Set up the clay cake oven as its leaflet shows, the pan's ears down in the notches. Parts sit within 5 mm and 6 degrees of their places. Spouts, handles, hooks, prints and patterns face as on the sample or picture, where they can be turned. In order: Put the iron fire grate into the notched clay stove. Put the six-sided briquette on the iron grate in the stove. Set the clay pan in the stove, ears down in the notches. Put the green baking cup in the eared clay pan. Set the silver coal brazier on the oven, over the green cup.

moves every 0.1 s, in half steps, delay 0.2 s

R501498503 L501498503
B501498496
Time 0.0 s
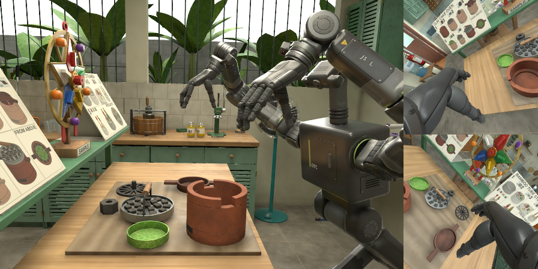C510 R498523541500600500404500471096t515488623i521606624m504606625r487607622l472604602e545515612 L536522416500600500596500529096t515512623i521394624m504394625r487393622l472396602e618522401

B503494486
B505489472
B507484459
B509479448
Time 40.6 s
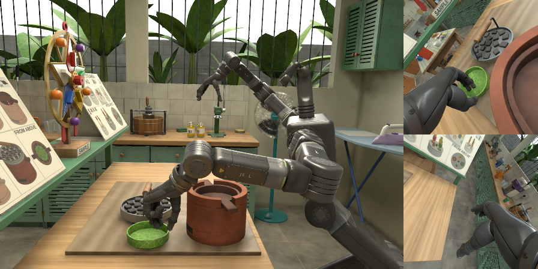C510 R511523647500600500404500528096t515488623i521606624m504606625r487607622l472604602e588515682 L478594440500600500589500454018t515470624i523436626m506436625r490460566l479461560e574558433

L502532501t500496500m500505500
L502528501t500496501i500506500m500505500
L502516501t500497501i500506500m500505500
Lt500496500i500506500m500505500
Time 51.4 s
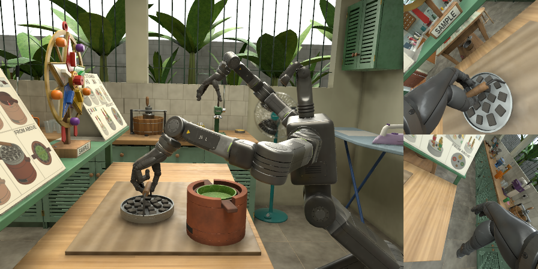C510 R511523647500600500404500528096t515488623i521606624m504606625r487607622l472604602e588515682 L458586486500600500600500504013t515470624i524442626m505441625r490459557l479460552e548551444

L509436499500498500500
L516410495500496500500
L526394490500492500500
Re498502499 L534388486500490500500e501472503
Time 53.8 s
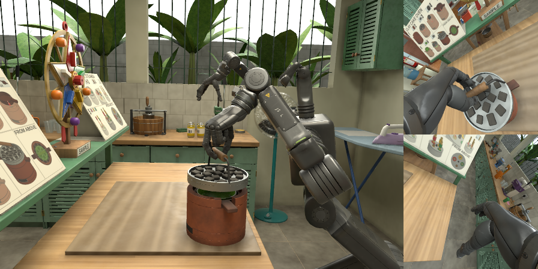C510 R511523647500600500404500528096t515488623i521606624m504606625r487607622l472604602e589514682 L513550459500600500595500530013t515470624i524442626m505441625r490458556l478459551e578558432

hold
L502496501
hold
hold
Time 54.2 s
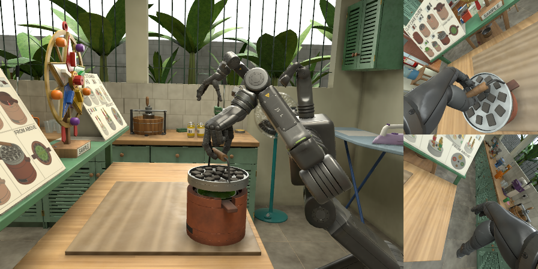C510 R511523647500600500404500528096t515488623i521606624m504606625r487607622l472604602e588514682 L513550459500600500595500530013t514470624i523442626m505442625r490457556l478458551e578558432

L503498503500498500500
L501502504502498501500
L501508504502498501500
L501512503
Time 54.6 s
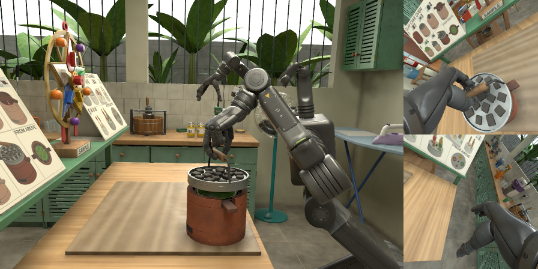C510 R511523647500600500404500528096t515488623i521606624m504606625r487607622l472604602e588514682 L513551459500600500595500531013t514470624i522442626m505442625r490457556l478458551e578558432

L501514503
L501514503
L503512503
hold
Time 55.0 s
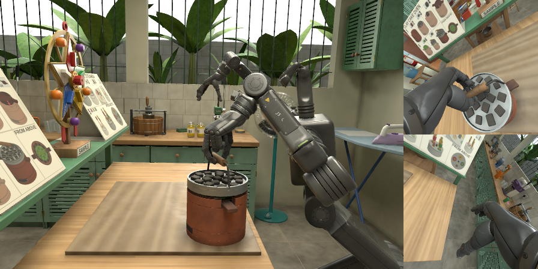C510 R511523647500600500404500528096t515488623i521606624m504606625r487607622l472604602e588514682 L513554460500600501595500532013t514470624i522442626m505442625r490457556l478458551e580559432

L502498501
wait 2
L501498503t501487497i499508497m500506498
L501496503t500501500i500501500m500501500
Li500499500m500499500
Lt500501500i500498500m500498500
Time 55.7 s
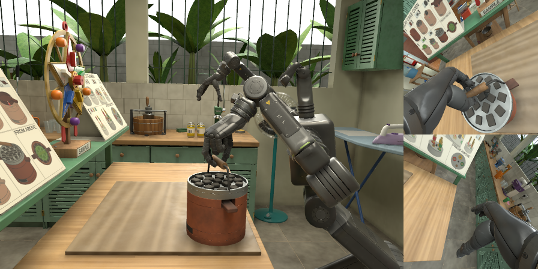C510 R511523647500600500404500528096t515488623i521606624m504606625r487607622l472604602e588514681 L513556460500600501595500532013t514470624i522442626m505441625r490457556l478458551e582559431

Lt500501500i500498500m500498500
Lt500502500i499497500m500497500
Lt501505500i500491500m500493500r500501504l501501503
L501492503t501503500i501492499m501494500l500501503
L501474503t501500500i501495499r500502507l501502506
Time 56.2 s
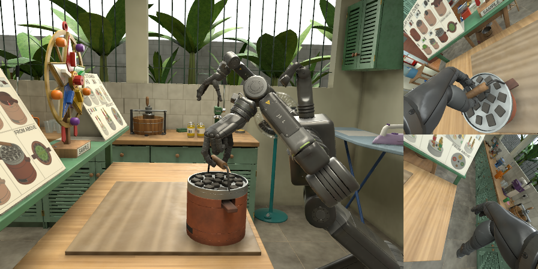C510 R511523647500600500404500528096t515488623i521606624m504606625r487607622l472604602e588514681 L513555460500600501595500532019t514473625i522439626m505439625r490457556l478458551e582559431

L502458501m501498500l500501503
L500452494t500505500i501494500m500493500r500500503l500500503
L500456487t500510500i501489500m500488500r500500502l500500502
Re498500499 L499458483498500499500r500500502e489476503
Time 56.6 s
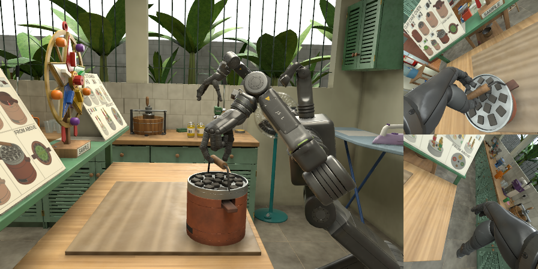C510 R511523647500600500404500528096t515488623i521606624m504606625r487607622l472604602e588514681 L513551460500600501595500532028t515475625i523432625m506433625r490459563l478460556e579558432

L500458481r500500502e499470502
L496466454r500500502l501500501e508476501
L491472417e524484497
L487480391e537484495
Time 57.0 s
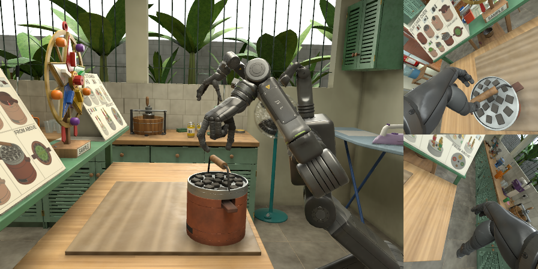C510 R511523647500600500404500528096t515488623i521606624m504606625r487607622l472604602e588514682 L512543456501600501595499532048t515485625i524421625m506421626r490459565l478460558e576553432

L487482384l500501501e535478497
L489482387e528472499
L489482391e521466500
L491484406e520462502
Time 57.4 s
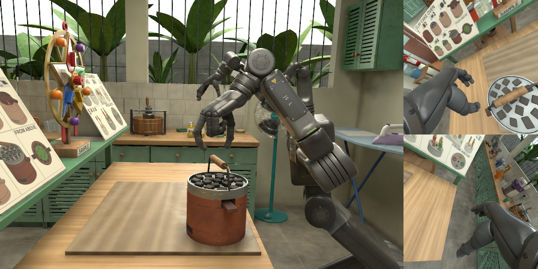C510 R511523647500600500404500528096t515488623i521606624m504606625r487607622l472604602e588515681 L510539437501600501595499532049t515485625i524421625m506421626r490459566l479460559e581549432

L491486425e511468504
L495490452
L497492472
hold
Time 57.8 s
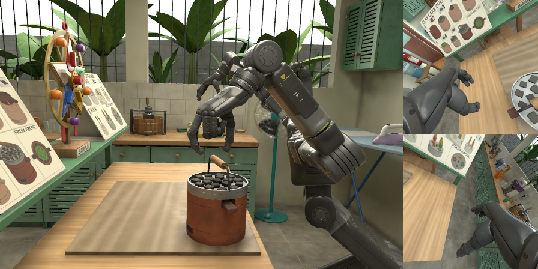C510 R511523647500600500404500528096t515488623i521606624m504606625r487607622l472604602e588515682 L508536417501600501595499532050t515486625i524421625m506421626r490459566l478461560e584543432

hold
L501498503
hold
hold
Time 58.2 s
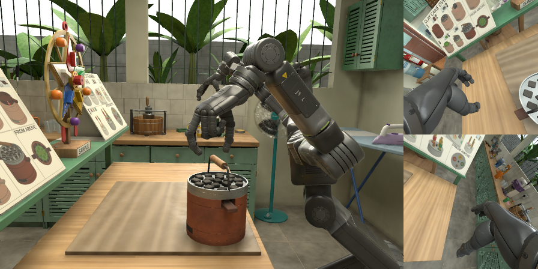C510 R511523647500600500404500528096t515488623i521606624m504606625r487607622l472604602e588515682 L507536413500600501595499532050t515486625i524421625m506421626r490459566l478461560e583542432

hold
hold
hold
hold
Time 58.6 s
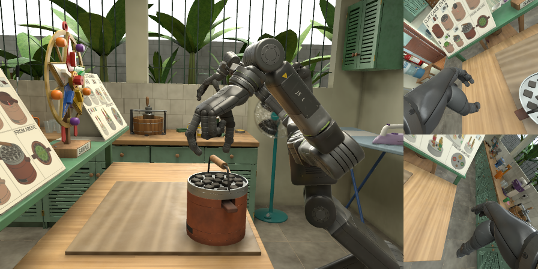C510 R511523647500600500404500528096t515488623i521606624m504606625r487607622l472604602e588514682 L507536413500600500595500532050t515486625i524421625m506421626r490459566l478461560e583542432

hold
hold
hold
hold
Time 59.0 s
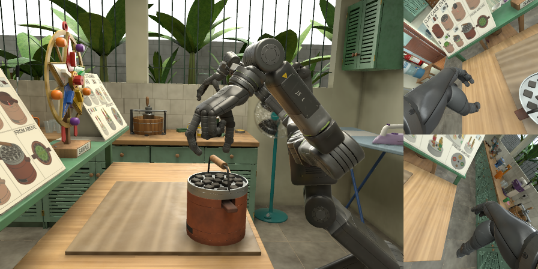C510 R511523647500600500404500528096t515488623i521606624m504606625r487607622l472604602e588514682 L507536413500600500595500532050t515486625i524421625m506421626r490459566l478461560e583542432

done
